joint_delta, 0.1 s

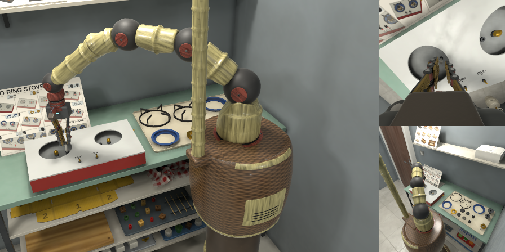R joints -50 54 22 53 0 50 73, 514 587 119, 0 0 -100, -39 -92 0, 17. Torso joints 408. Base. Camera -943 639 1079, 76 -34 -55, -40 -92 1

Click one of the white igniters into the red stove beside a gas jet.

R500500498498500505500500 B500500500
